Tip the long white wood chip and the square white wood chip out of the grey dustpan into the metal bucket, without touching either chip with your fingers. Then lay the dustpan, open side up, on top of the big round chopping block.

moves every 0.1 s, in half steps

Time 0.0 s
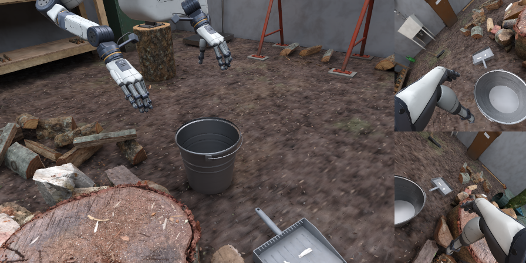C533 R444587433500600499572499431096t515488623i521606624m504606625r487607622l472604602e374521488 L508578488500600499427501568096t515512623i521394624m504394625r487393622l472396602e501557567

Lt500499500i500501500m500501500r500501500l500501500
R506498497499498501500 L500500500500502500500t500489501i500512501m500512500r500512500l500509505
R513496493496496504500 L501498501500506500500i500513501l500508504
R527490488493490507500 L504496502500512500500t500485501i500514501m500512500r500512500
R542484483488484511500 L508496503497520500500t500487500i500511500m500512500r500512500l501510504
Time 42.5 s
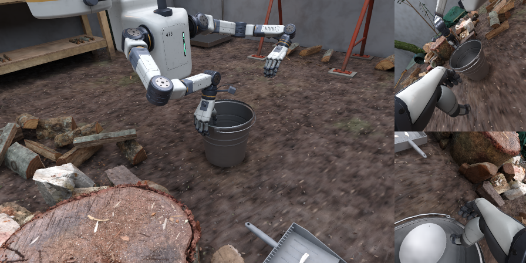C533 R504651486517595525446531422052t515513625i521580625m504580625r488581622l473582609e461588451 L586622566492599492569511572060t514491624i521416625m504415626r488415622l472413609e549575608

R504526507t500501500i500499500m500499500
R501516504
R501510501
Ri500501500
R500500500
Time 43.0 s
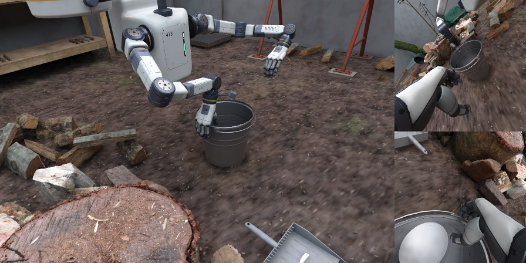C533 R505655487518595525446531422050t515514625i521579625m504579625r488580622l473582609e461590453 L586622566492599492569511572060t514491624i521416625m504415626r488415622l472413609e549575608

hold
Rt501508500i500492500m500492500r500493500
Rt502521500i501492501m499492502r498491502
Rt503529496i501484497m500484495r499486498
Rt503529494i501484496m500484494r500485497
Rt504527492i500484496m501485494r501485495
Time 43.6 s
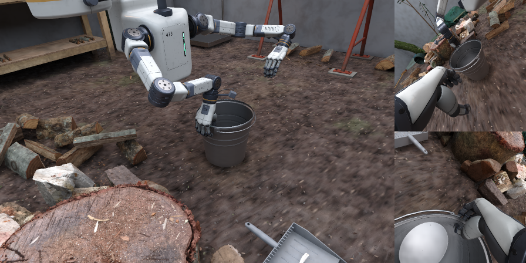C533 R505655487518595526446531422006t518540623i522561622m504561621r487564620l472582609e461590453 L586622566492599492569511572060t514491624i521416625m504415626r488415622l472413609e549575608

Rt504527489i499485494m501486492r501488497
Rt504530485i498485493m501487491r501489497
Rt504531483i498486493m501486492r501489497
Rt504532482m500487491r501489496
Ri499489495m500487491r502489495
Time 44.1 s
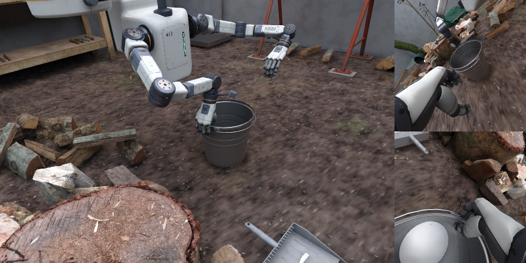C533 R505655487518595526447531421000t517542623i521554620m503556618r487552618l472582609e461590453 L586622566492599492569511572060t514491624i521416625m504415626r488415622l472413609e549575608

Rr502488493
Rt505534481i500491496r502487492
Rr502487491
hold
R500498492497500503500
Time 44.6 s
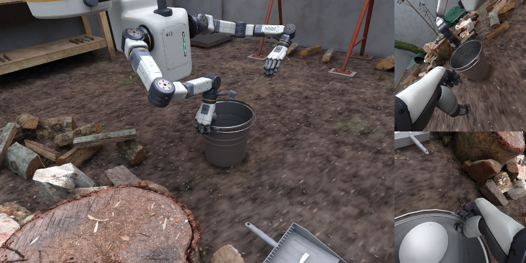C533 R505655487518595526448531421000t517540624i521553620m501555617r486550616l470582609e461590453 L586622566492599492569511572060t514491624i521416625m504415626r488415622l472413609e549575608

R500492483494498505500
R499486473488492508500
R500478465483488508500
R501470455479484509500
R499468449476480512500
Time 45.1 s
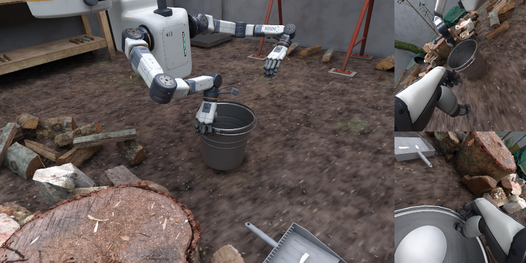C533 R505651478508599513457516411000t519541624i522554621m502553616r487547614l471582609e463586452 L586622566492599492569511572060t514491624i521416625m504415626r488415622l472413609e549575608

R500468448476478512500
R501468449476476512500e513462490
R504470452476476509500r501500501
R508468454476474506500i499489495m503491494r501501503
R511472454477474505500i499488494m503491493
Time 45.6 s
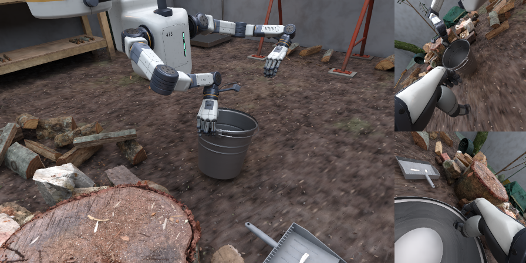C533 R506643464499600491480491402000t520543623i522557622m502552615r489546615l472582609e466577449 L586622566492599492569511572060t514491624i521416625m504415626r488415622l472413609e549575608

R514474454479474501500t502532482i499487494m503490493r501502503
R515476458480472499500t501532482
R515474455477470499500r501501500
R517474454477470499500
R518476455477470499500e492466488
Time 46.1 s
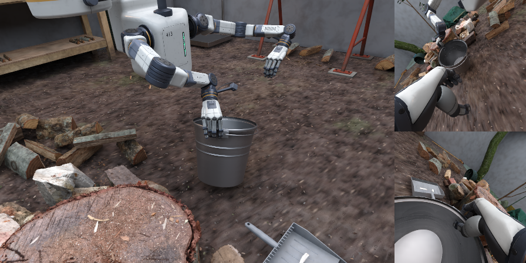C533 R510637451504596472507472404000t521542624i523556622m503552615r490547616l473582609e464569446 L586622566492599492569511572060t514491624i521416625m504415626r488415622l472413609e549575608

R515476455479470498500e490466490
R514476457479472498500r499499499e486470488
R514476459479472495500e485474490
R514476462479472492500
R512474464478474491500r500500499e473486487
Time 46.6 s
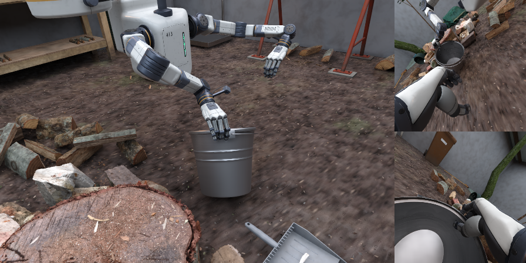C533 R514632439516588456531453417000t521542624i523556622m503551615r489546615l473582609e460562443 L586622566492599492569511572060t514491624i521416625m504415626r488415622l472413609e549575608

R512474464478474488500e464498485
R514474465476472487500e457504483
R512474466478474485500e455504485
R512476472482476487500e454506486
R509478478485478490500e458510490
